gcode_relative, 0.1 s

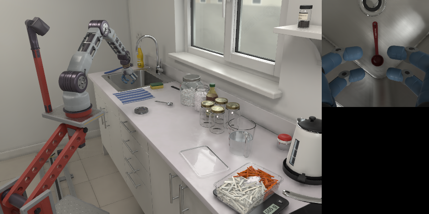R 937 114 918, 26 5 -97, 17 -99 0, 32, tips 19 -24 131, 18 24 131, -18 24 131, -18 -24 131. Base. Camera -851 -1296 1638, 78 49 -39, 51 -86 -5

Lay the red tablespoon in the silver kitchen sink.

G91 G1 X-12.1 Y-1.9 Z19.2 A0.2 B-1.9 C0.0 S31.3
